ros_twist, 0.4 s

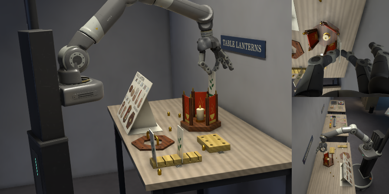R 735 -135 291, 12 -3 -99, 97 -21 12, 0, tips 0 -12 175, 30 94 176, 0 8 177, -30 95 177. Base. Camera -483 -1592 614, 48 85 -23, 86 -50 -6

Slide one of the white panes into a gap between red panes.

twist: {linear: {x: 0.001, y: -0.003, z: -0.161}, angular: {x: 0.02, y: 0.01, z: 0.00}}
gripper: {position: 0.000}
thumb: {thumb_x: 0.000, thumb_y: 0.000, thumb_z: 0.000}
index: {index_x: 0.000, index_y: 0.000, index_z: 0.000}
middle: {middle_x: 0.000, middle_y: 0.002, middle_z: 0.003}
ring: {ring_x: 0.000, ring_y: 0.000, ring_z: 0.000}
cmd_vel: {linear: {x: 0.000, y: 0.000}, angular: {z: 0.000}}
